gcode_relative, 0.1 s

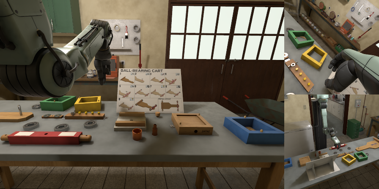R 612 -55 210, -1 -1 -100, 99 14 -1, 37, tips 20 28 149, 31 85 150, 9 84 150, -13 48 79. Camera -98 -208 325, 96 -9 -26, -9 -100 1

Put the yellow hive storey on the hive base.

G91 G1 X12.8 Y19.4 Z-5.5 A0.0 B-0.1 C0.5 S37.4
